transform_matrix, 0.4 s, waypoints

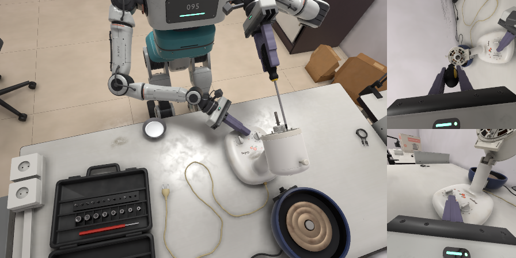R 571 127 58, 64 70 -33, 74 -67 1, 0. L 515 129 378, 92 0 -40, -40 4 -91, 33. Camera 903 -253 845, -44 19 -88, 28 96 7
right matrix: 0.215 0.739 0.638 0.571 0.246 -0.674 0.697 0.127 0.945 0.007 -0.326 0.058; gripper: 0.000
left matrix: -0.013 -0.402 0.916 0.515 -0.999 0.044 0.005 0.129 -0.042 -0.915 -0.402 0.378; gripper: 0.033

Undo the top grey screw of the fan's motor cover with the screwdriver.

right matrix: 0.262 0.734 0.627 0.572 0.272 -0.679 0.682 0.123 0.926 -0.008 -0.377 0.039
left matrix: -0.066 -0.402 0.913 0.513 -0.988 0.155 -0.003 0.130 -0.140 -0.902 -0.407 0.379; gripper: 0.000
